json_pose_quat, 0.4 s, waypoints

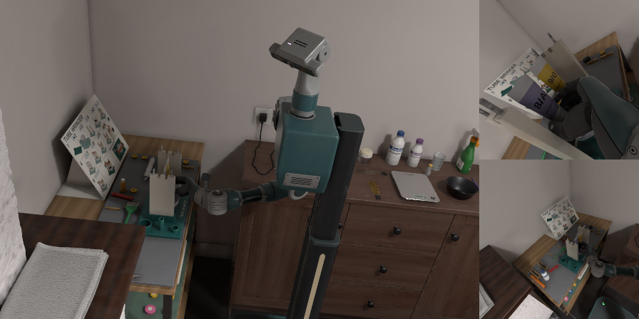R 474 -167 140, 97 4 -22, 4 -100 -1, 32, tips 14 23 125, 24 71 125, 6 69 125, -10 43 56, -22 42 51. Base. Camera 239 1293 1194, -1 -85 -52, -99 -5 10
{"arm": {"position": [0.474, -0.167, 0.140], "rotation": [0.015, -0.781, -0.014, -0.624], "gripper": 0.032, "thumb": [0.014, 0.023, 0.125], "index": [0.024, 0.071, 0.125], "middle": [0.006, 0.069, 0.125], "ring": [-0.010, 0.043, 0.056], "little": [-0.022, 0.042, 0.051]}, "base": [0.000, 0.000, 0.000]}

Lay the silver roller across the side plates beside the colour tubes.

{"arm": {"position": [0.462, -0.168, 0.140], "gripper": 0.033, "index": [0.024, 0.072, 0.125], "middle": [0.006, 0.070, 0.125], "little": [-0.021, 0.042, 0.051]}}
